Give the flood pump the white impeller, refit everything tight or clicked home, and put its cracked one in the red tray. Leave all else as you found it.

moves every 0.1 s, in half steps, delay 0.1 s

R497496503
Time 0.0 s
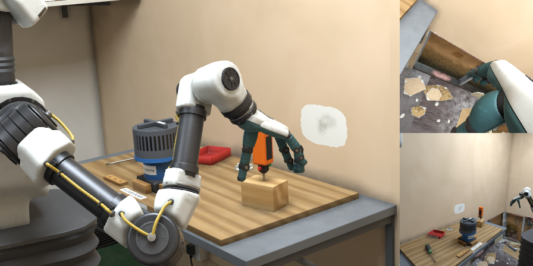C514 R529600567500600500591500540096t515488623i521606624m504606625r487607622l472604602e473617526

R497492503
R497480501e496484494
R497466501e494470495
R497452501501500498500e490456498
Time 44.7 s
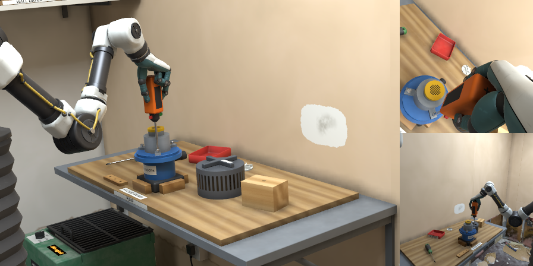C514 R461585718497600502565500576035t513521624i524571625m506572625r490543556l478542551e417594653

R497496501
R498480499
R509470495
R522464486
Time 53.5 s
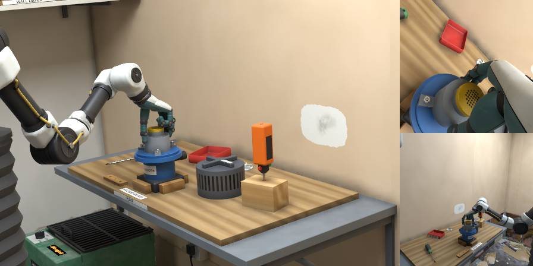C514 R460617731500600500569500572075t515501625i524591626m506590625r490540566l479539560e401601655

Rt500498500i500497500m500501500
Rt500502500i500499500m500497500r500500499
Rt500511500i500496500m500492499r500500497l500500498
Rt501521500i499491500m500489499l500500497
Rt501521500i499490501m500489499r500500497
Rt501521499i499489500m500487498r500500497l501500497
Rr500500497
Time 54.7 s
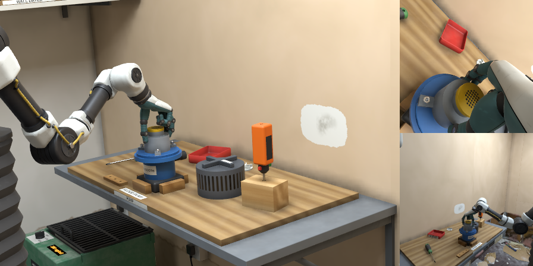C514 R460617732500600500569500572071t515503625i523589626m506588625r491540559l479539553e401601655

hold
Rr499501499l500501499
hold
R496492498
R496484498r500501499l500501499
R498472499
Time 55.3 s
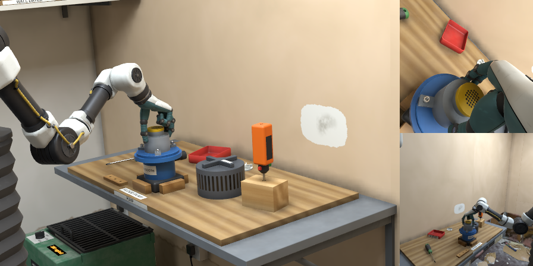C514 R460616731500600500569500573071t515503625i523589626m506589625r490541557l478541552e401601655

R498460499
R498452499
R497448497
R501442483500506500500
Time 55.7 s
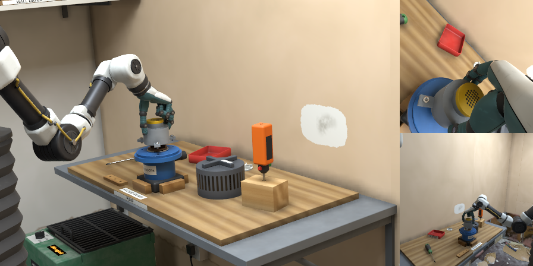C514 R460610731500600500569500573071t515503625i523589626m506588625r490542556l478541551e402599657

R510432463500516500500
R518434436500524500500
R525446412500530500500
R528470401500532500500
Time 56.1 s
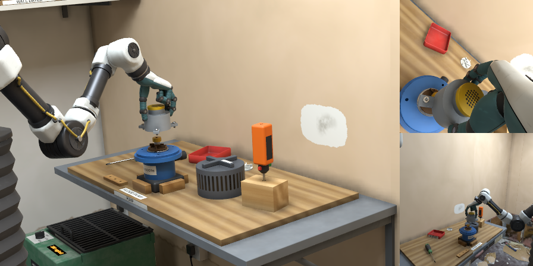C514 R463598723500600500577500564071t515503625i523589626m506588625r490542556l478541551e406598656

R531488393500534500500
R528516405499532502500
R520550428497532501500
R511582452498534499500
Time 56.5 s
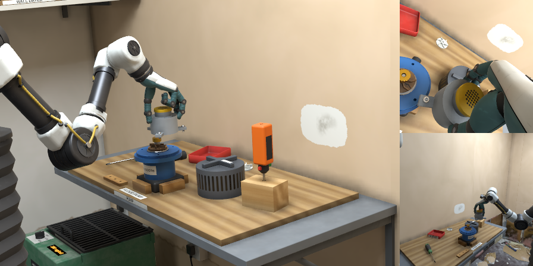C514 R469598703499600501589500545071t515503625i523589626m506588625r490542556l478541551e415600641

R506602468498534499500
R505610474500534500500
R505612474500534500500
R505612474500534500500
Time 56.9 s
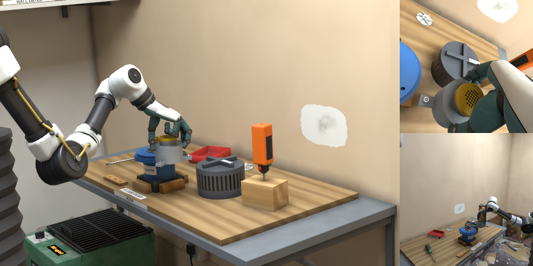C514 R471622695499600500598501520071t515503625i523589626m506588625r490542556l478541551e408607628

R504608476498532499500
R504590482499526497500
R500566489
R498542495
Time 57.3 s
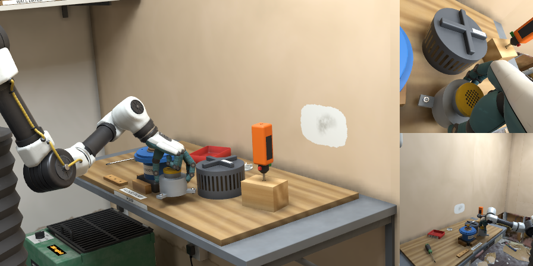C514 R473641692500600500600500502071t515503625i523589626m506588625r490542556l478541551e402609626

R497524497500500500500
R498512499
hold
hold
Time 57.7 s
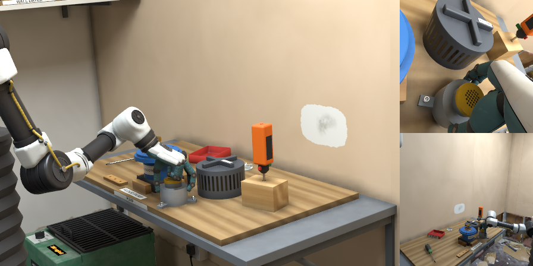C514 R473646691500600500600500502071t515503625i523589626m506588625r490542556l478541551e401610625

Rt500522499r500501500
hold
Rt500516500i500492500m500491499
Rt500505500i500497500m500497500
Rt500499500i500501500m500501500r500499500
Rt500497500i500504500m500503500
Rt500496500i500505500m500505500
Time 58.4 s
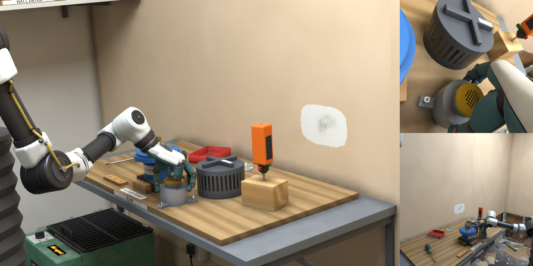C514 R473645691500600500600500502074t515501624i524590625m506590625r490542556l478541551e401610626

Rt500493500i500508500m500510500r500499502l500500503
R498498499t500495500m500508500r500499506l500499503
Rt500498500r500499505l501498506
Rm500501500l500499503
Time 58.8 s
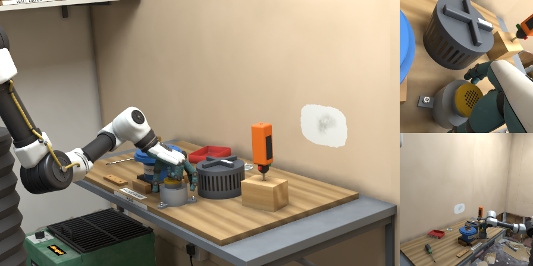C514 R473645691500600500600500502090t515494624i524599626m506599625r490540561l478540554e401610625

R497498501500502500500r500500502l500500503
Rr500500502l500500502
R497496501500500500500
R498494499r500500502l500500502
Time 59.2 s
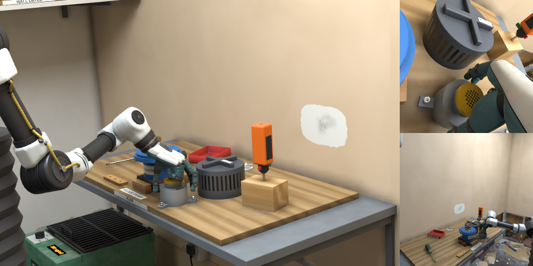C514 R473646691500600500600500502089t515495624i524599626m506599625r490540563l478540558e401610626

R498482499r500500502
R497468501r500500502l501500501
R498454504l501499501
R497448507t500501500
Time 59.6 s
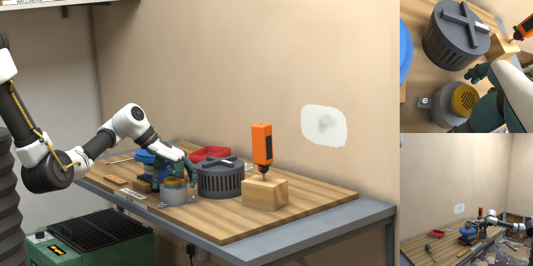C514 R473642691500600500600500502089t515495624i524599626m506599625r490540565l479540559e402610626

R493450516t500507501i500497500m500497500l500500499
R489458524t500504500i500496500m500496500l500500499
R488464532t500501500i500498500m500500499l500500501
R487468534t500504500i500498500m500497500l501500500
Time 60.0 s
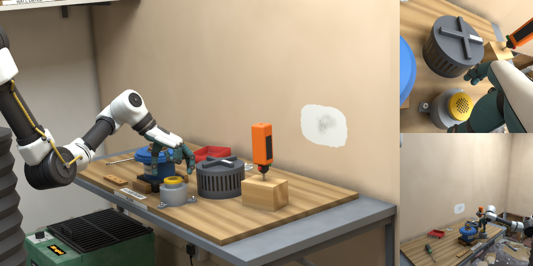C514 R471632696500600500600500502081t515499625i524595626m506596625r490540566l479539559e403608632

R484470539t500503500i500496500m500495500l500500501
R484470541i500498500m500497500l500500499
R483470543t501510500i500494500m500494500r500500498l500500498
R485470544t500503500i500496500m500495500r500500501l501500500
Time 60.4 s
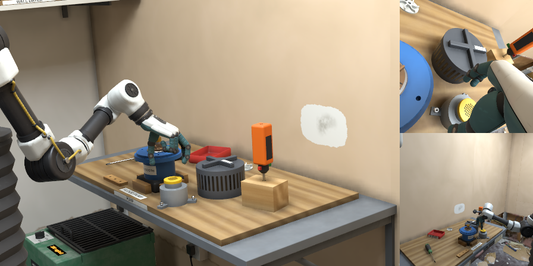C514 R469627703500600500600500502075t515502625i524593626m506593625r490540566l479539559e401607639

R485470544t500502500i500496500m500495500r500500501l500500501
R483472543t500502499i500496500m500495500
R484470541t500502499i500496500m500495500
R483470543t500503500i500496500m500495500
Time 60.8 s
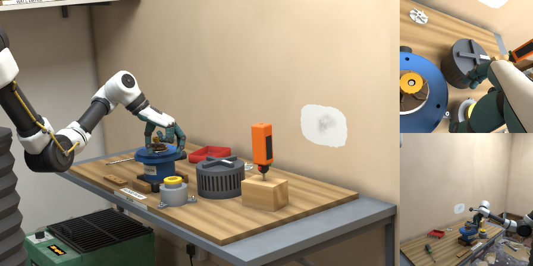C514 R466622711500600500600500502064t515508625i524587626m506586625r490540566l479539560e398604649

R485470544t500505500i500496500m500495500
R483470543t500505500i500495500m500495500
R483470543i500495500m500495500
R484470541t500504500i500495500m500495500
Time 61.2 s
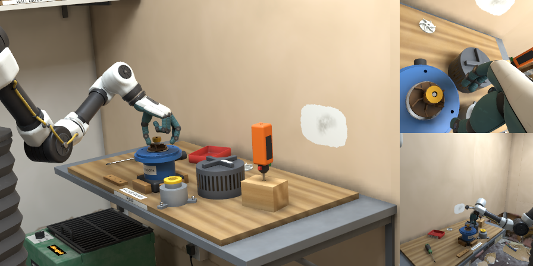C514 R463616721500600500600500502052t515513624i524580626m506579625r490540566l479539560e396599661

R484470541t500504500i500495500m500495500
R484470541t500504500i500495500m500495500
R486474535t500504500i500495500m500496500
R488478525t500504500
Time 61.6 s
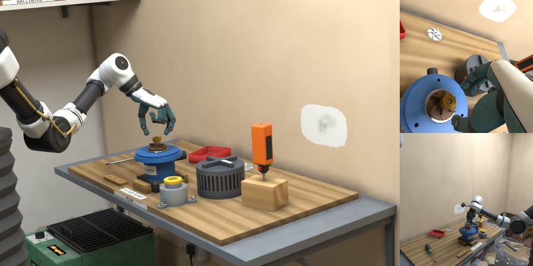C514 R461612729500600500600500502042t515517624i524575626m506574625r490540566l479539560e394595666

R492486514t500501500
Rt500506499i500496499m500496499r500500499l500500499
Rt500502500i500499500m501500500r499500500l501500500
Rt500506499i500497499m500498499r500500499l500500499
